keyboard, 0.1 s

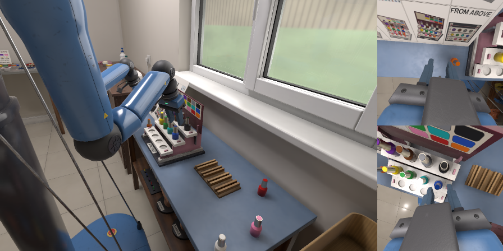R -40 352 717, 18 94 28, 84 0 -54, 35. L -231 402 1015, 32 94 13, 37 0 -93, 34. Base. Camera 535, 2 46 89, 100 -3 0

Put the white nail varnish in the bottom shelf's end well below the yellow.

R> d7 r8 s20 k1 e1 j1 z7 L> a4 w6
